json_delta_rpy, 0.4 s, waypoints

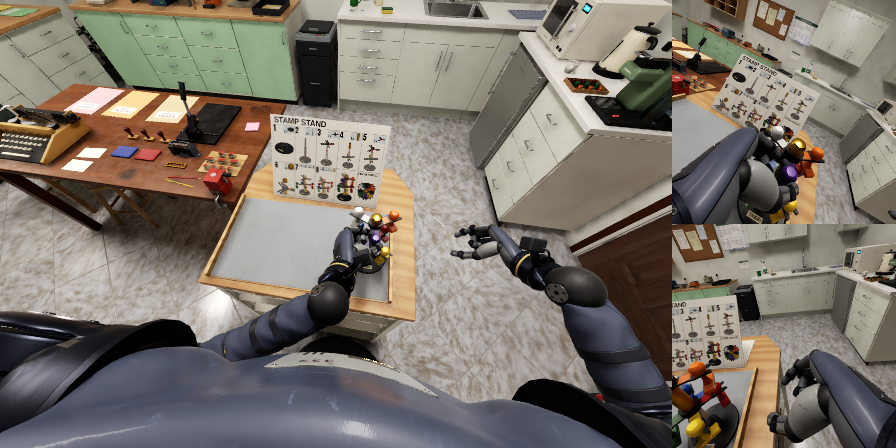R 426 -261 210, 20 64 -74, 95 -30 -1, 26, tips 15 19 124, 15 76 126, 6 44 74, -10 40 66, -21 40 59. L 399 -45 228, 51 -70 -51, -81 -59 1, 12, tips 15 -26 124, 15 -62 126, 7 -44 66, -10 -40 59, -21 -40 53. Base. Head 8 57. Camera 119 9 716, 54 8 -84, 14 -99 0

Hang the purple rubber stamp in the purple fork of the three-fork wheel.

{"right": {"position": {"x": -0.1, "y": 0.0, "z": 0.1}, "rotation": {"roll": -0.7, "pitch": 0.0, "yaw": -0.3}, "thumb": {"thumb_x": 0.2, "thumb_y": -0.8, "thumb_z": 0.0}, "middle": {"middle_x": 0.0, "middle_y": 0.0, "middle_z": -0.2}, "little": {"little_x": -0.6, "little_y": 0.0, "little_z": -0.6}}, "left": {"rotation": {"roll": 0.0, "pitch": 0.3, "yaw": 11.9}, "grip": 0.00, "thumb": {"thumb_x": 0.8, "thumb_y": -8.4, "thumb_z": -1.8}, "index": {"index_x": 1.1, "index_y": 8.1, "index_z": -2.1}, "middle": {"middle_x": 0.0, "middle_y": -0.5, "middle_z": -2.2}, "ring": {"ring_x": -0.5, "ring_y": -1.8, "ring_z": -1.7}, "little": {"little_x": -0.2, "little_y": -1.6, "little_z": -1.4}}, "base": {"forward": 0.0, "left": 0.0, "turn_left": 0.1}}
